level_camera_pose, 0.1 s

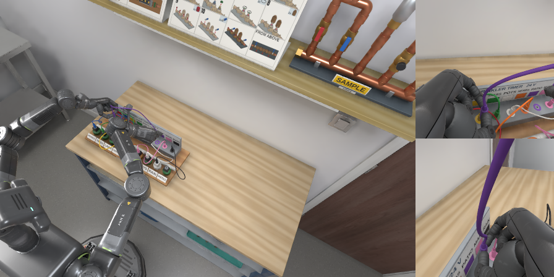R -156 1026 712, 31 77 56, 92 -8 -39, 2, tips 17 34 106, 18 57 108, 7 45 62, -10 43 56, -22 42 51. L -364 983 768, 62 72 -31, -45 0 -89, 2, tips 18 -34 106, 19 -56 109, 7 -45 63, -10 -43 56, -22 -42 51. Base. Camera 2035, 9 83 56, 99 -10 0
R461756428531577556592492461002t500500500i500500500m500500500r500500500l500500500 L409746442562572469455500411002t500500500i500500500m500500500r500500500l500500500 B500500500

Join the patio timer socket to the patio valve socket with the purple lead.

R461765428530578555589497455000t501506497i501494497 L409749442562572469455500411000t501488494i503513492l501501500
